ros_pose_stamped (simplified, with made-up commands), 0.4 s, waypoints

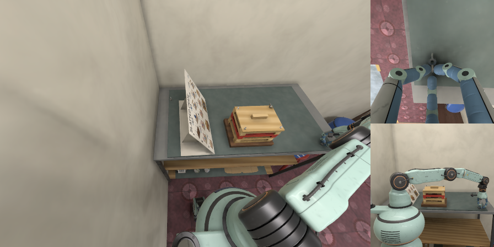R 317 -637 26, 0 0 -100, 89 -46 0, 12, tips 0 -11 145, 10 6 144, -16 9 146. Base. Camera 38 206 737, 54 -3 -84, -5 -100 0
pose: {position: {x: 0.3170, y: -0.6365, z: 0.0260}, orientation: {x: 0.855, y: 0.518, z: 0.000, w: 0.002}}
gripper: {position: 0.0119}
thumb: {thumb_x: 0.0000, thumb_y: -0.0114, thumb_z: 0.1451}
index: {index_x: 0.0102, index_y: 0.0061, index_z: 0.1441}
middle: {middle_x: -0.0163, middle_y: 0.0091, middle_z: 0.1464}
base: {forward: 0.0000, left: 0.0000, turn_left: 0.000}

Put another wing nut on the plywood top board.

gripper: {position: 0.0000}
thumb: {thumb_x: 0.0000, thumb_y: -0.0016, thumb_z: 0.1418}
index: {index_x: 0.0040, index_y: 0.0021, index_z: 0.1404}
middle: {middle_x: -0.0157, middle_y: 0.0094, middle_z: 0.1463}
base: {forward: 0.0000, left: 0.0001, turn_left: 0.000}
